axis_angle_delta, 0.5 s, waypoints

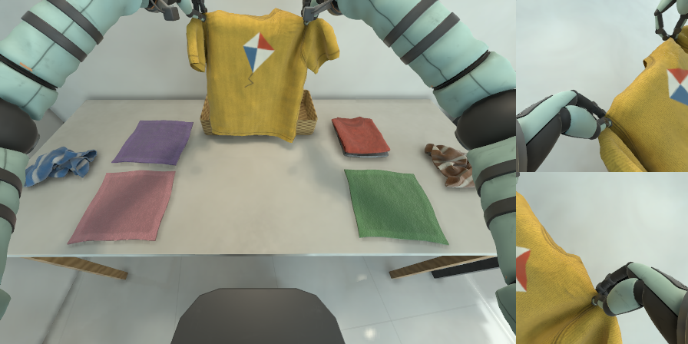R 732 -122 410, 55 11 -83, 81 16 56, 0, tips 14 38 102, 19 46 105, 4 45 104. L 732 142 412, 50 -25 -83, -74 37 -56, 0, tips 18 -44 101, 18 -53 107, 4 -32 98. Base. Head 0 45. Camera 153 0 558, 60 0 -80, 0 -100 0

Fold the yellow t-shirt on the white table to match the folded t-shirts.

right position: 1.9 0.0 0.0; rotation: -0.40 -0.87 -0.28 0.4; thumb: 0.7 3.9 -3.2; index: -0.3 -2.9 -1.9; middle: 0.0 -1.4 -0.8
left position: 2.0 0.0 0.0; rotation: 0.33 -0.73 0.60 0.4; thumb: 0.3 -3.5 -3.0; index: -0.3 3.9 -2.3; middle: 0.0 0.2 -0.1
base: 0.0 0.0 0.0
head: 0.1 0.0
